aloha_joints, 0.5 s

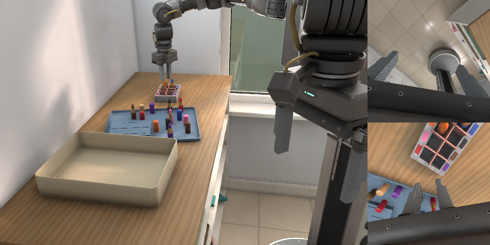R joints 94 89 -111 78 -73 3 -24, 317 -721 992, 0 -1 -100, -97 -23 0, 27. L joints 132 35 -134 83 -78 35 128, 563 393 1259, 0 0 -100, 0 -100 0, 110. Torso joints 865. Base. Camera 868 657 1519, -37 -81 -46, -90 43 -3
[2.309, 0.607, -2.342, 1.446, -1.362, 0.617, 2.241, 1.00, 1.635, 1.555, -1.933, 1.356, -1.275, 0.056, -0.418, 0.24, 0.865, 0.000, 0.000, 0.000]

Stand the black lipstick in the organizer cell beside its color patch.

[2.309, 0.607, -2.342, 1.446, -1.362, 0.617, 2.242, 1.00, 1.572, 1.499, -1.899, 1.692, -1.244, -0.039, -0.040, 0.24, 0.865, 0.000, 0.000, 0.000]
